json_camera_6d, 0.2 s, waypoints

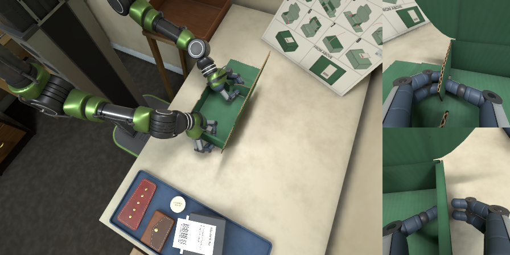R 83 59 716, 59 57 57, -50 81 -30, 17, tips 0 -18 129, 12 17 131, -12 17 130. L 200 -144 776, 86 36 36, -30 93 -21, 0, tips 0 4 125, 12 -8 132, -12 -9 130. Base. Camera 706, -9 -37 -93
{"right": {"position": [0.083, 0.059, 0.716], "rotation": [0.634, 0.101, -0.767, -0.497, 0.813, -0.303], "gripper": 0.017, "thumb": [0.000, -0.018, 0.129], "index": [0.012, 0.017, 0.131], "middle": [-0.012, 0.017, 0.130]}, "left": {"position": [0.200, -0.144, 0.776], "rotation": [0.409, -0.075, -0.909, -0.305, 0.928, -0.214], "gripper": 0.000, "thumb": [0.000, 0.004, 0.125], "index": [0.012, -0.008, 0.132], "middle": [-0.012, -0.009, 0.130]}, "base": [0.000, 0.000, 0.000]}

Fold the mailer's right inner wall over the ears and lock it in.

{"right": {"position": [0.084, 0.067, 0.737], "rotation": [0.598, 0.064, -0.799, -0.499, 0.810, -0.309], "gripper": 0.017, "thumb": [0.000, -0.018, 0.129], "index": [0.012, 0.016, 0.131], "middle": [-0.012, 0.017, 0.130]}, "left": {"position": [0.200, -0.143, 0.775], "rotation": [0.398, -0.081, -0.914, -0.307, 0.927, -0.216], "gripper": 0.000, "thumb": [0.000, -0.008, 0.117], "index": [0.012, 0.007, 0.121], "middle": [-0.012, 0.006, 0.121]}, "base": [0.000, 0.000, 0.000]}
